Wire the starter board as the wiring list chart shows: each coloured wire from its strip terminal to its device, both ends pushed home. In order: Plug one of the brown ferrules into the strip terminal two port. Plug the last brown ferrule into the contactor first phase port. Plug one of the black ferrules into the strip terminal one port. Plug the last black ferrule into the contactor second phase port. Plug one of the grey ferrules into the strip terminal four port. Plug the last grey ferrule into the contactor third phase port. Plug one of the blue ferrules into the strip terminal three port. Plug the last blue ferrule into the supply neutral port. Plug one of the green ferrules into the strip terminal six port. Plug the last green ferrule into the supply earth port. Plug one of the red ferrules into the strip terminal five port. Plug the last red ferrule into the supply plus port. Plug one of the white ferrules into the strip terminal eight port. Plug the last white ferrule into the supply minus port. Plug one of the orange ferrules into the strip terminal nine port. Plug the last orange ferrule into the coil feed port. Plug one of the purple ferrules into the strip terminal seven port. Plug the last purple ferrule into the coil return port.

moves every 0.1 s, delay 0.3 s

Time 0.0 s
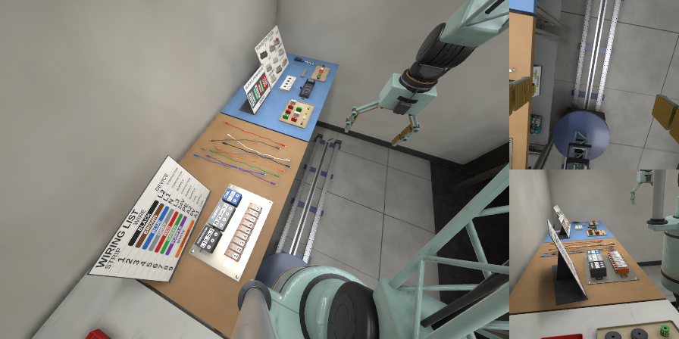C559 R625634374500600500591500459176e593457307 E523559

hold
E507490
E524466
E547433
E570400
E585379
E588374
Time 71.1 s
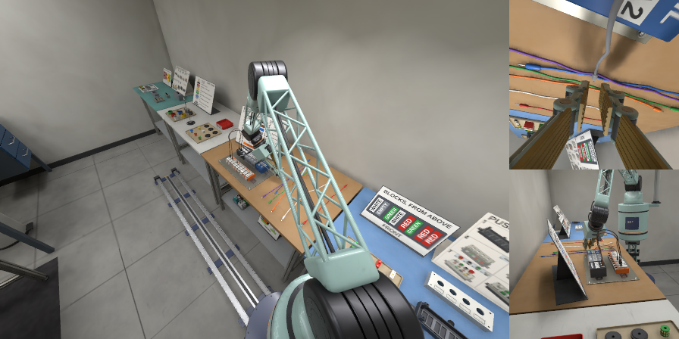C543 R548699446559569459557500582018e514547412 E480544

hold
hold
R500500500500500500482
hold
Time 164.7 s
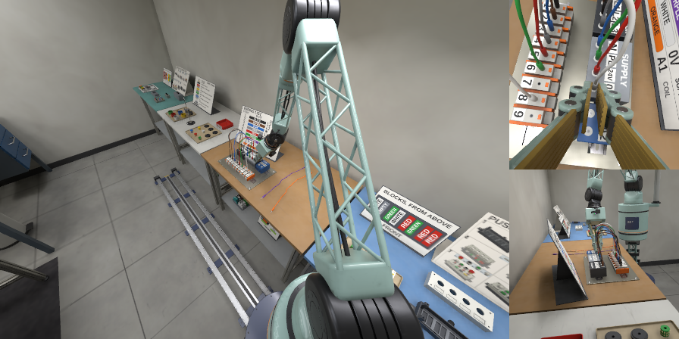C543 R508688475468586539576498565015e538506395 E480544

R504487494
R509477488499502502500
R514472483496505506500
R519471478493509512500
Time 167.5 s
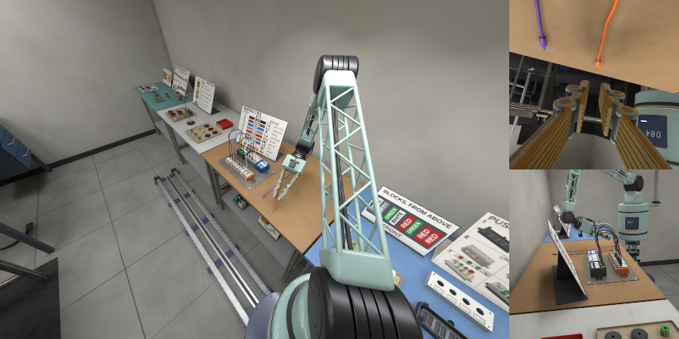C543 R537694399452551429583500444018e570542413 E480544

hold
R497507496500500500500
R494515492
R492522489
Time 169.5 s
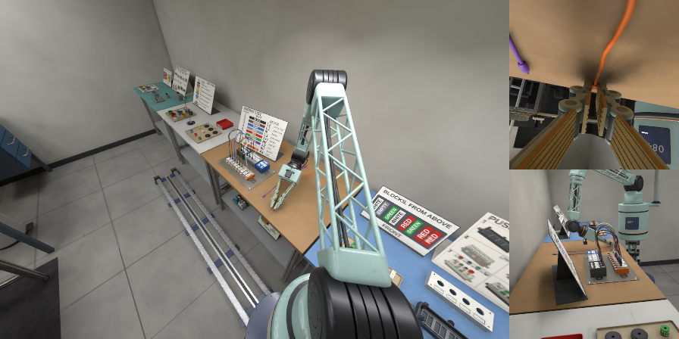C543 R533705394452550428583500445008e568551416 E480544

R494462484499495491500
R491457475499490484500
R490457468499486477500
R489459465500483474500
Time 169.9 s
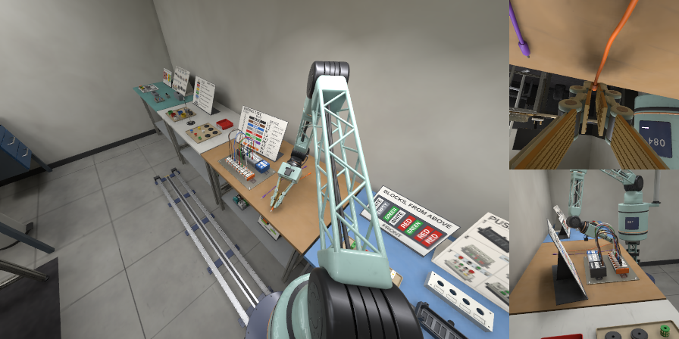C543 R531695390456553427584495446008e564539412 E480544

R490461465502483475500
R490463466503483476500
R491465468505484478500
R490467471507484480500
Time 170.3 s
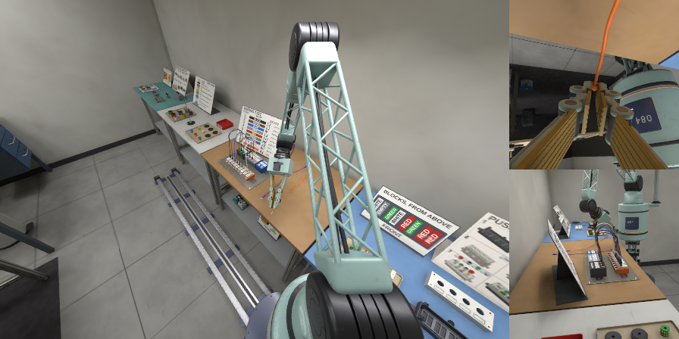C543 R527678376490564424587468461008e538513400 E480544

R490469475509485481500
R488476488514486482500
R486483504518486482500
R483493526522489485500
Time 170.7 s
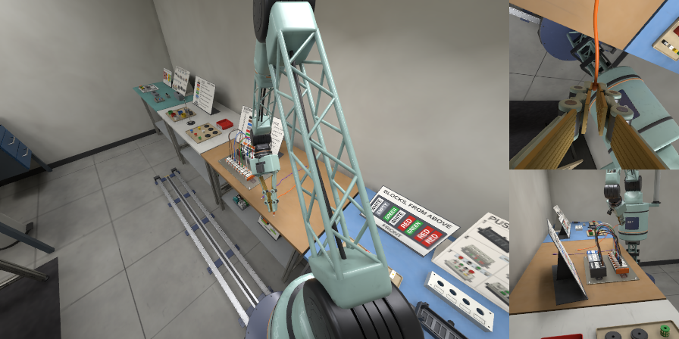C543 R523665364525571434581447474008e513494382 E480544

R480503548526492488500
R479510562528495491500
R478513566529496494500
R478514567530498498500
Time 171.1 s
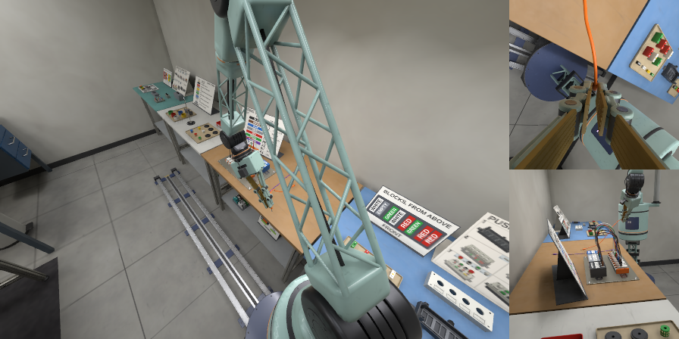C543 R516661373549578462572439468008e494485367 E480544

R477513567530499501500
R477513567529501504500
R477513567528502506500
R478513566527503508500
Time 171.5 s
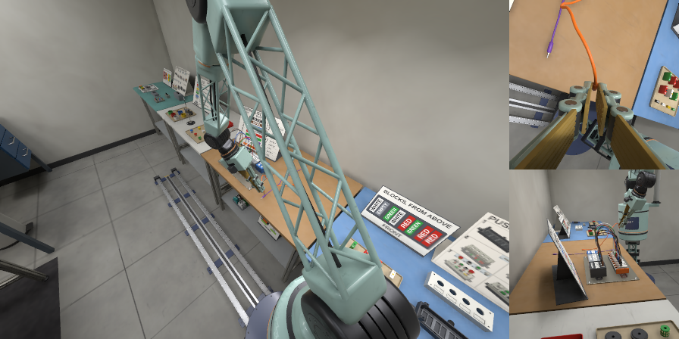C543 R508667400554584492569451447008e486488365 E480544

R478512566525503510500
R479514563522503511500
R481518558519503511500
R486522545514502509500
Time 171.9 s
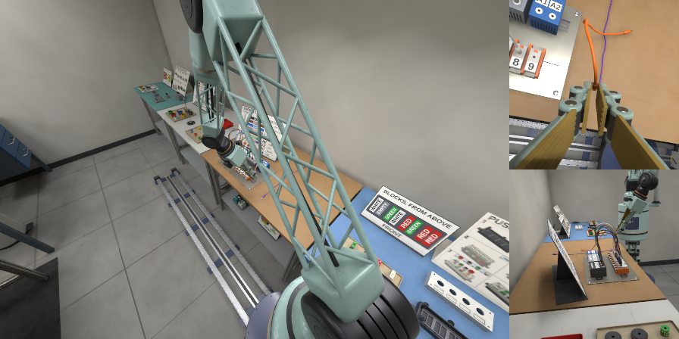C543 R497673431546586521567482428008e484493369 E480544

R491525531509501505500
R496521518505499503500
R499515508
R501507502
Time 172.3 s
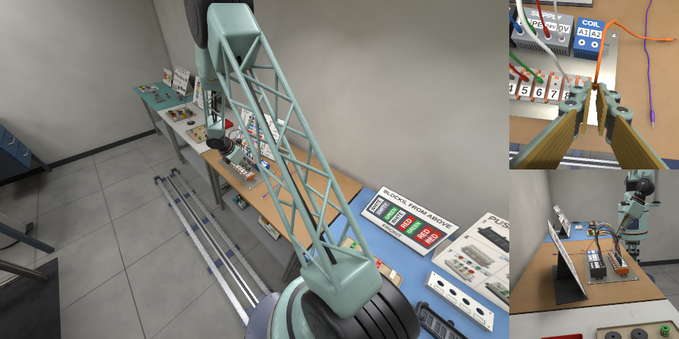C543 R492683447539586531564498424008e483501376 E480544

hold
hold
hold
hold
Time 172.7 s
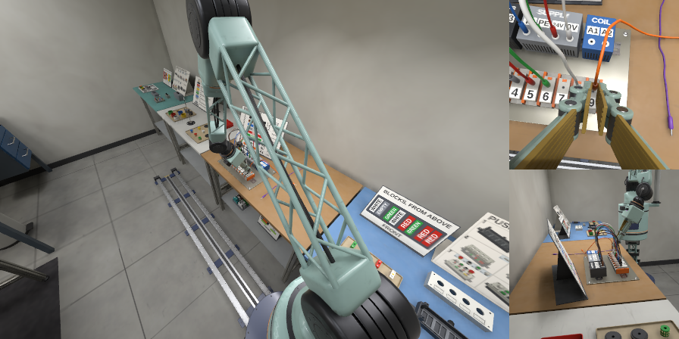C543 R492685448538586534566501425008e483504378 E480544

hold
hold
hold
hold
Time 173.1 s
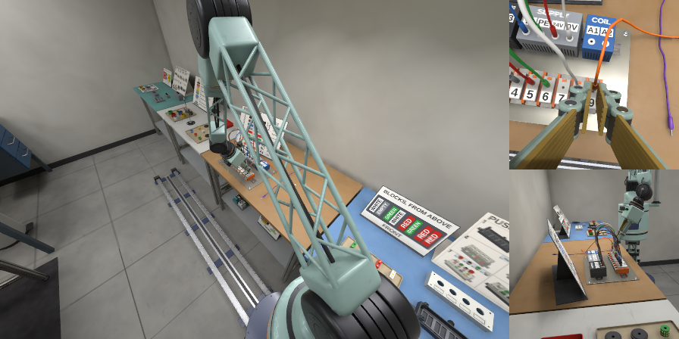C543 R492685448538586533565500424008e483504378 E480544

hold
R499502500501500500500
R499505500
R499506500501500500500
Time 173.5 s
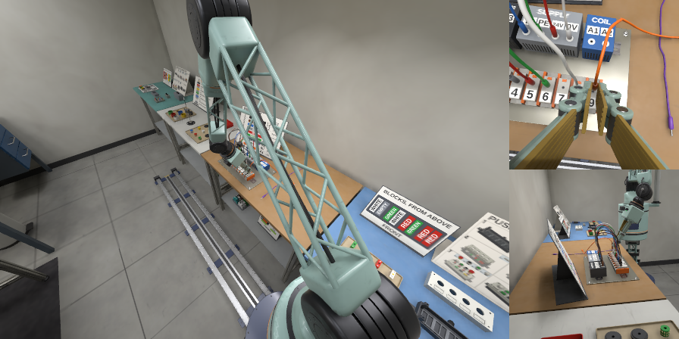C543 R492685448538586533566500424008e483504378 E480544

R499506500
R500505500
R500505500
R500506500
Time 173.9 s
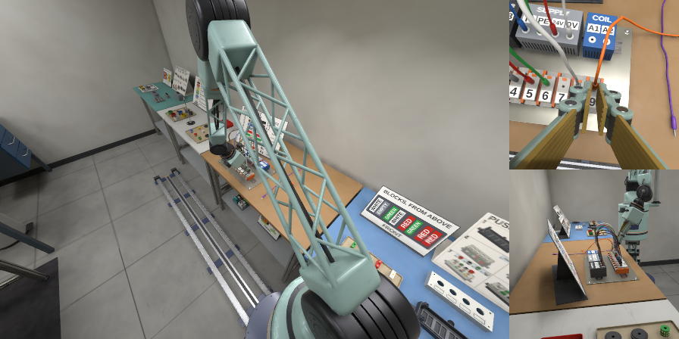C543 R492688448538586534566501424008e482506379 E480544

R500507500
R500508500
R500508500
R500510500
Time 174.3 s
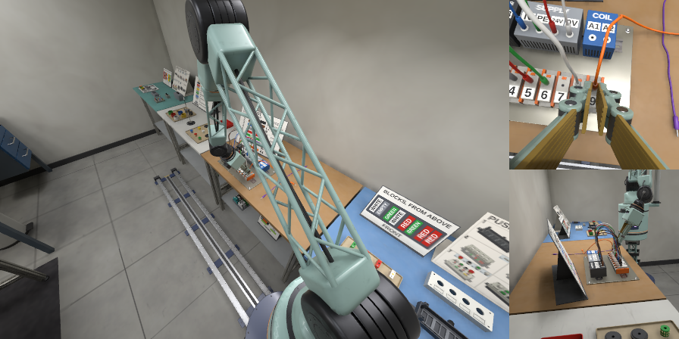C543 R492689448538586535565501424008e481508380 E480544

R501511500
R501512500
R501511500
hold
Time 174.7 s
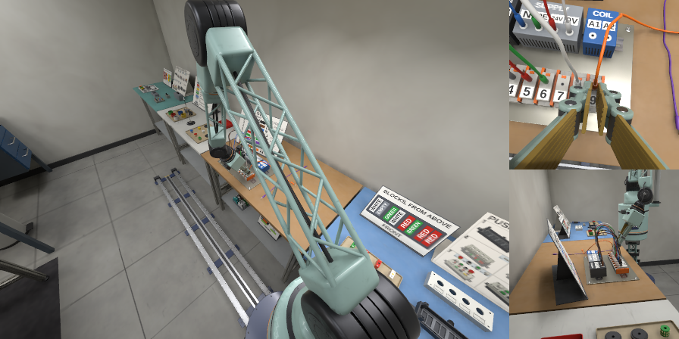C543 R492691448539585535565501424008e480509381 E480544

hold
hold
R501505500
R501501499499500502510
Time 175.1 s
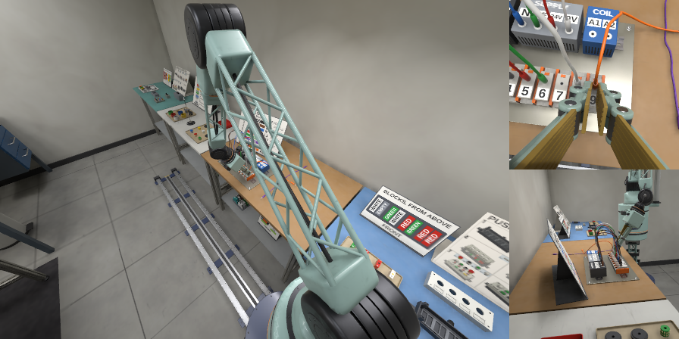C543 R492692449539585536565501424008e480510381 E480544

hold
R501500500
hold
R499498500
R497494498
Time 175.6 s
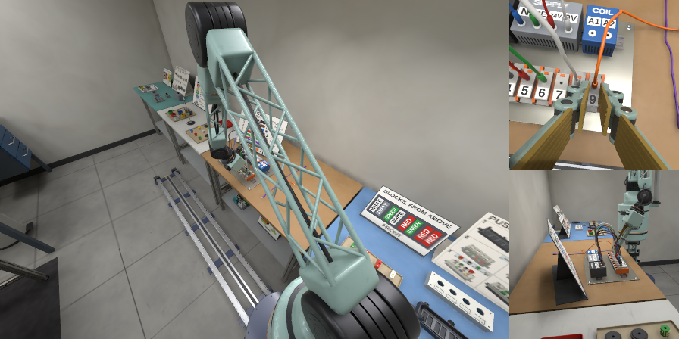C543 R492692448538586535565502424019e481509381 E480544

R495487495499500499500
R495477490498498497500
R496469485496494494500
R504466480492488489500
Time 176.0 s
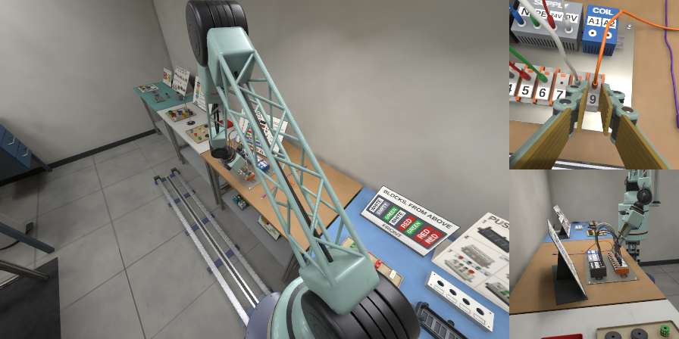C543 R491690447538586535565502424019e481507379 E480544

R512469478487483484500
R519476480483482481500
R523481483481482479500
R528489489479484480500
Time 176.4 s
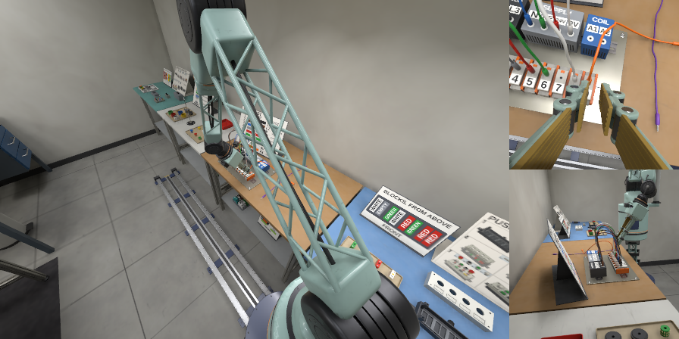C543 R492676440544584533576485437019e480497371 E480544

R532497497477486481500
R535502503475487483500
R537506506474489485500
R538507508474490487500
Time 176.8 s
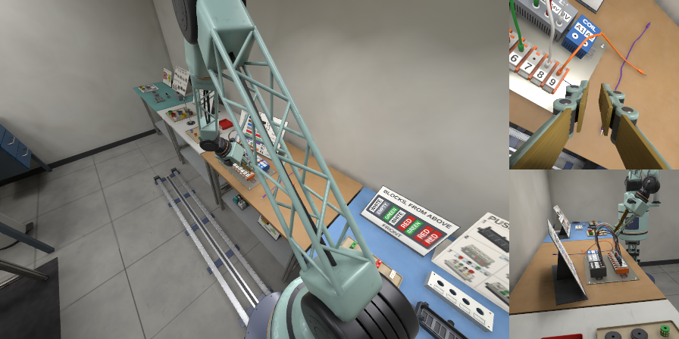C543 R503670435558579522580450467019e481498372 E480544

R539509510473491490500
R539509509472491492500
R539509509472492495500
R539509509471492498500
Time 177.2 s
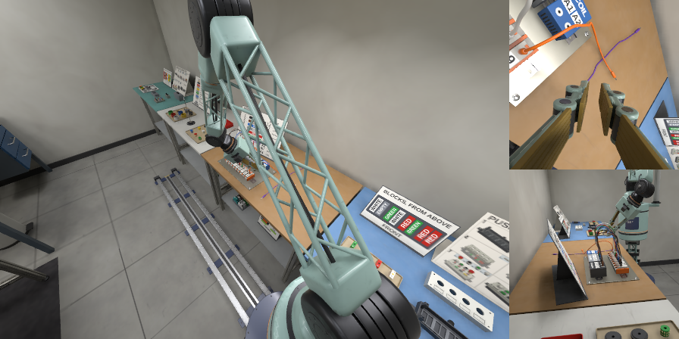C543 R517672437567574506574432499019e487508383 E480544

R539509509470493501500
R539509509471494504500
R539509509471494507500
R540509509471494510500
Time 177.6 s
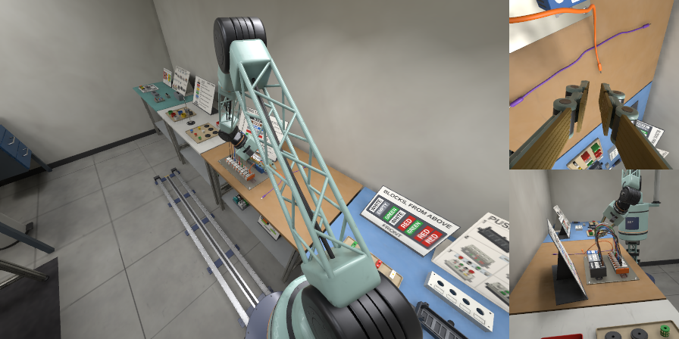C543 R533676441571569483569438537019e498521396 E480544

R540512509472495513500
R539517508474495515500
R532524505480496513500
R522529501488497509500
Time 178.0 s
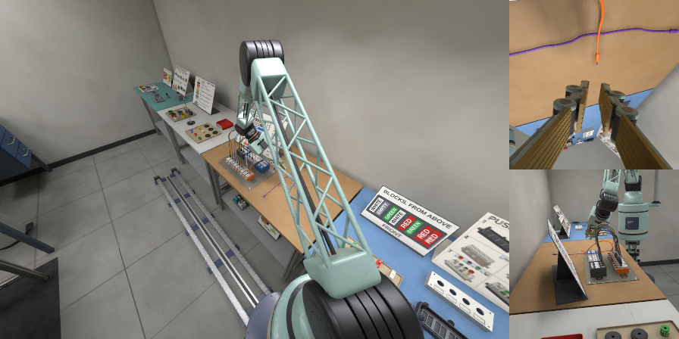C543 R549679445564565460571469563019e515534408 E480544

R511527499495498503500
R505520498499499500500
R501511499
hold
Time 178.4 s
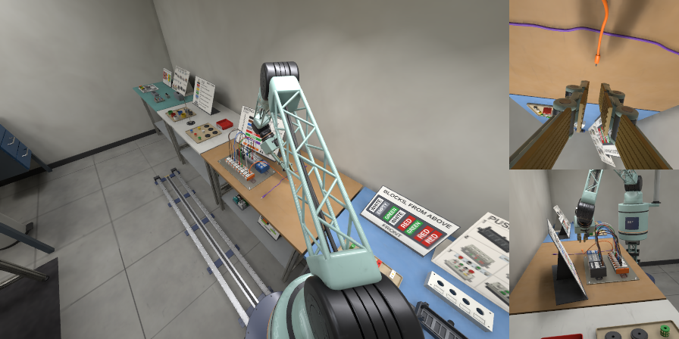C543 R561689446554563445571500570019e526549415 E480544

hold
hold
R502509498498500498500
R504518496495501495500
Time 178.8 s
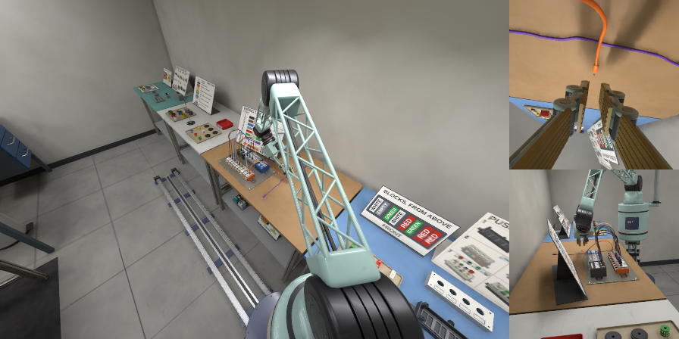C543 R561693446555563445571500571018e526551416 E480544

R505527495493501492500
R505526494492501492500
R503521495495500495500
R503513497498500497500
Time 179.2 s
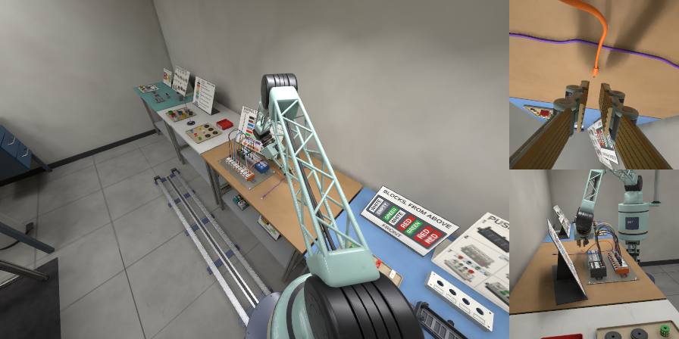C543 R562698445557558442572500570019e525562418 E480544

R501505498
R501505499499500499481
R500503500
hold
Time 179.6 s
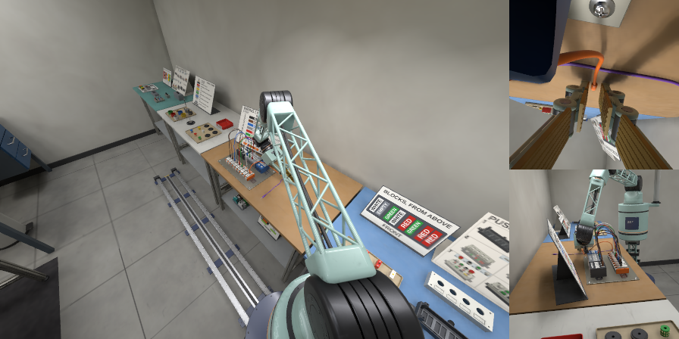C543 R564705443559553439572500569019e525570420 E480544

hold
hold
hold
hold
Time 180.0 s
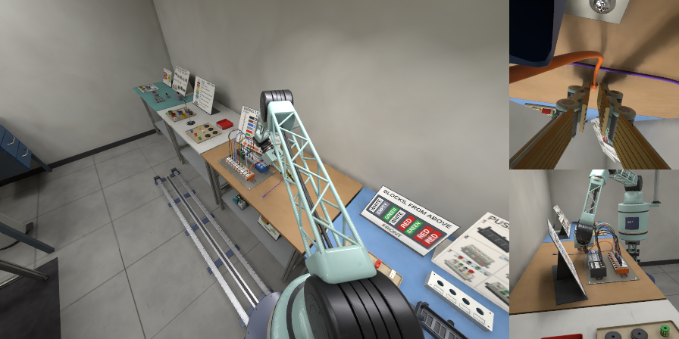C543 R564705443559552438572500569009e525570420 E480544

hold
hold
hold
hold
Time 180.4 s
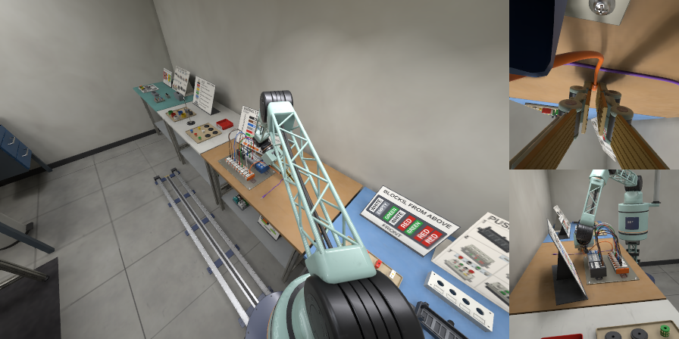C543 R564705444559552438573500569008e525571420 E480544

hold
hold
R501496498
R502488498500499501500
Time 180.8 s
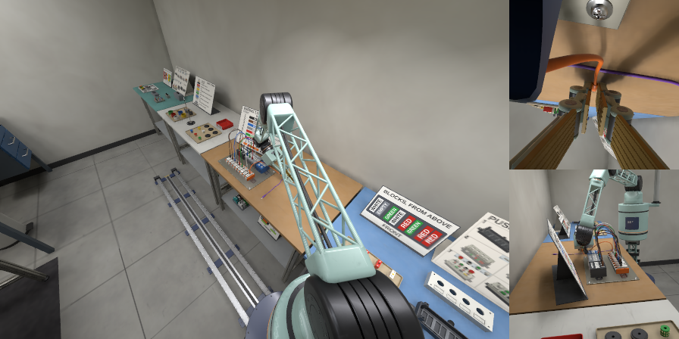C543 R564705444559551437573500568008e524572420 E480544

R500477498501501507500
R495469499502504515500
R489470502505509527500
R484475505506513536500
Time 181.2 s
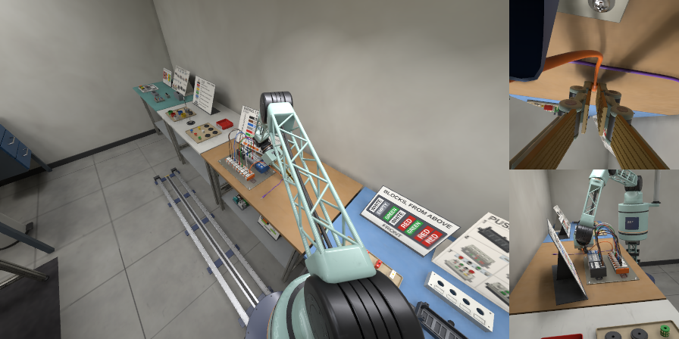C543 R564700443558552437573502569008e526566419 E480544

R481478507509515541500
R478479508512515543500
R477479509516515543500
R477479510519515540500
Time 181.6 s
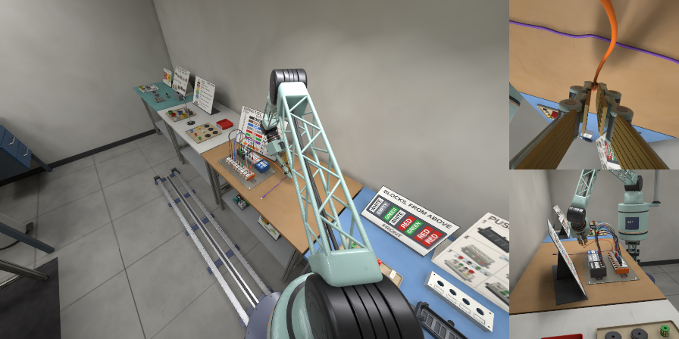C543 R559691444529572437574524562008e541542414 E480544

R478479510520516535500
R479478511521515530500
R479478511522515524500
R479478510522514519500
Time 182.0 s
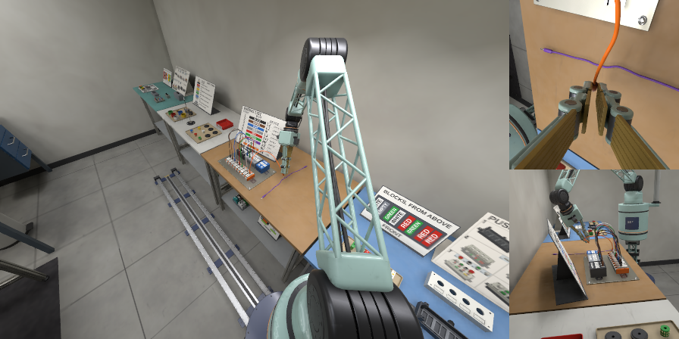C543 R548682447470586459563550559008e564521404 E480544

R480479509521513513500
R481480510520512508500
R481480509519510503500
R481480509519508498500
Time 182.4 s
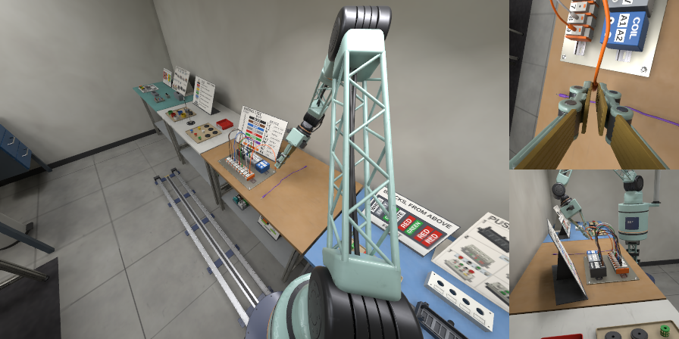C543 R540674451445583488561549563008e573506393 E480544

R481481508518507494500
R481481508516506491500
R481482508514504489500
R480486509512503487500
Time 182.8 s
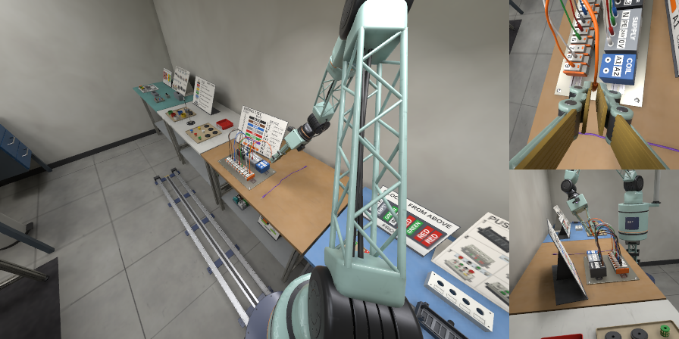C543 R531666454444581518568533566008e568492384 E480544

R479498512510502487500
R478515514507501489500
R480535517504501494500
R482546518
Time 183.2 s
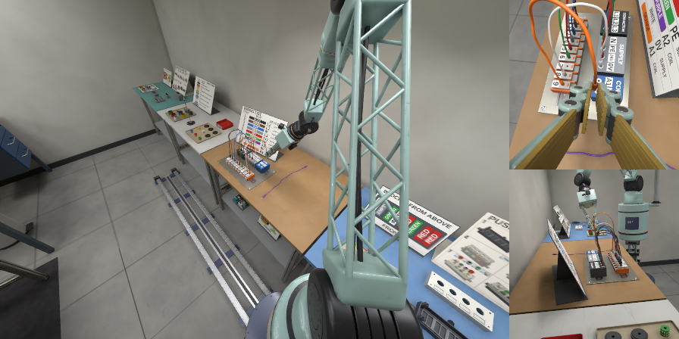C543 R522660459460583538575506566008e554483377 E480544

R487546516502500499500
R492537511
R496523506502501500500
R499512503
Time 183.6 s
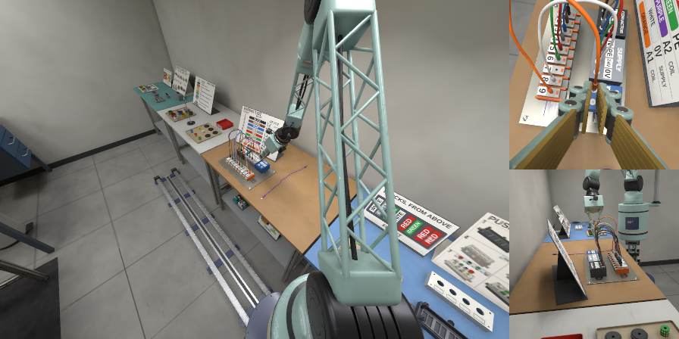C543 R515677465465585540575500566008e545496388 E480544

hold
hold
hold
hold
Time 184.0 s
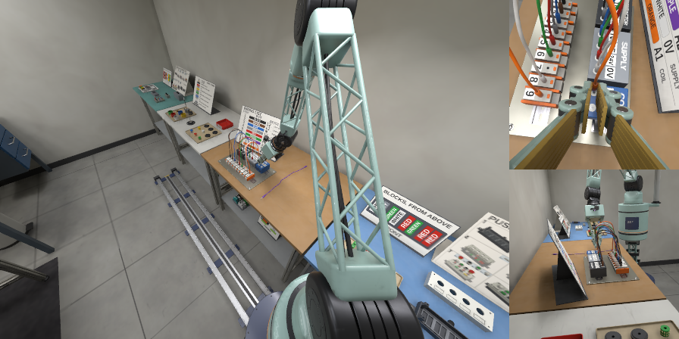C543 R514684466465584542576499565008e544501393 E480544

hold
hold
hold
hold
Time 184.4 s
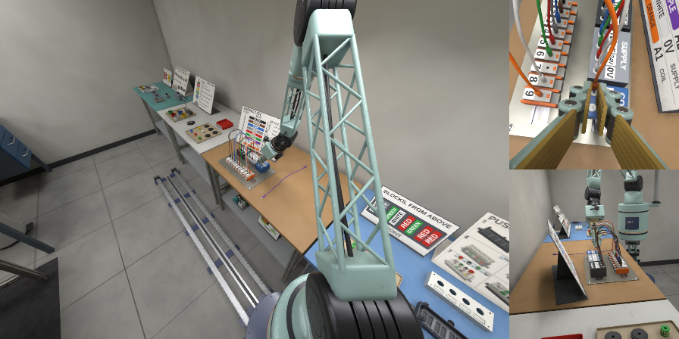C543 R514684467465584542576499565008e544501392 E480544

R500498500
R500497500501500500500
R501498500502500500500
R501502500
R501505500501500500500
R500505499
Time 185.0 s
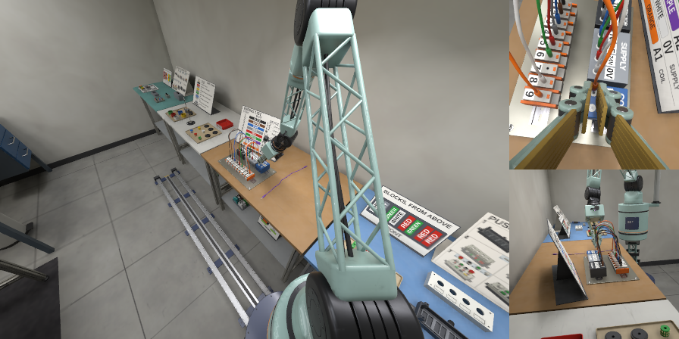C543 R514683467465584542576498565008e544501392 E480544

R500505499
R500506500
R500507500
R500508499
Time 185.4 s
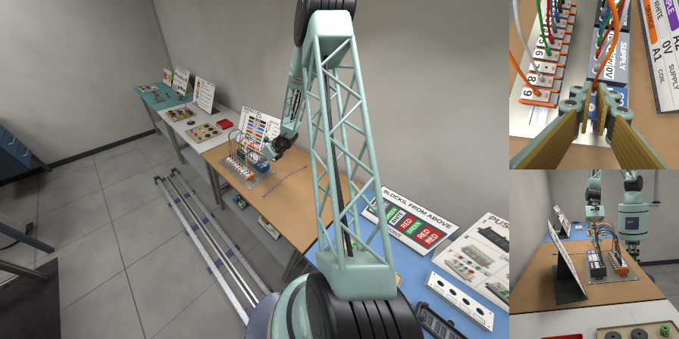C543 R515684466465583544576497565008e545502393 E480544

R500508499
R501510499499500499500
R500511499
R500512499
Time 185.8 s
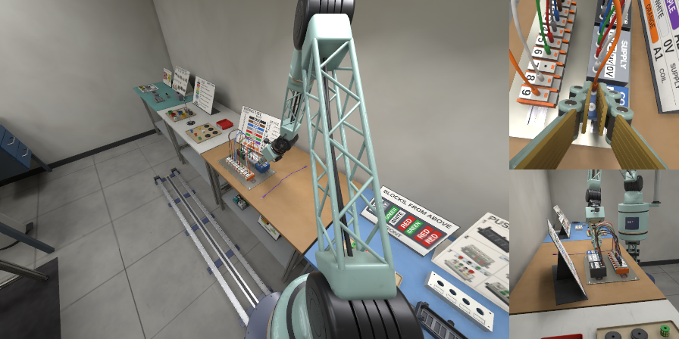C543 R515686467465582545576497565008e545504395 E480544

R500514499
R500511500
hold
hold
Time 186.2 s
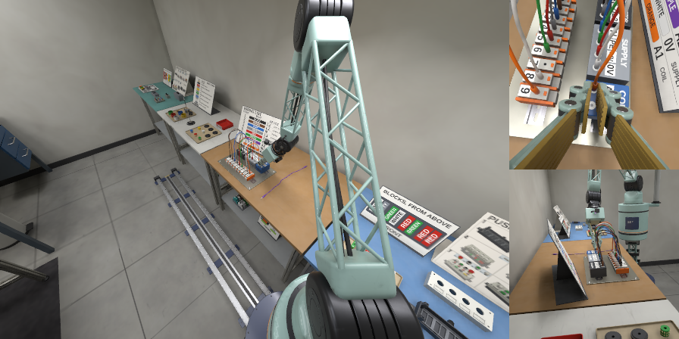C543 R515688467465582545576497565008e545505396 E480544

R499505500
R499501500498500498510
R499500500
hold
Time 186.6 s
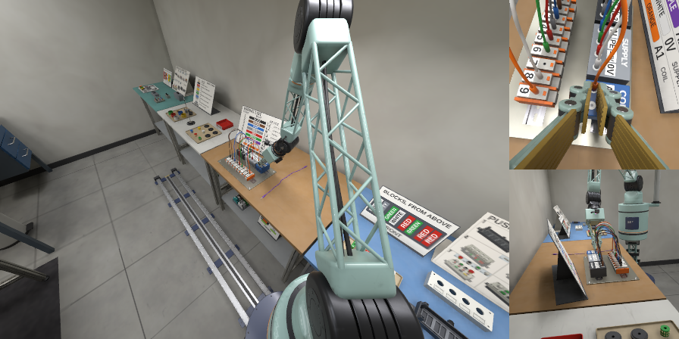C543 R515688467464582545575497566008e545505396 E480544

hold
R501499499
R503494497
R505487494
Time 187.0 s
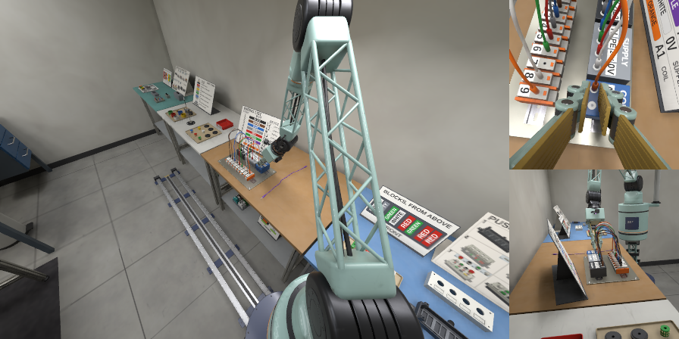C543 R515688466465583544575497566018e544505395 E480544

R509478489499503503500
R512473486497506507500
R514475484493510514500
R513481485490513520500
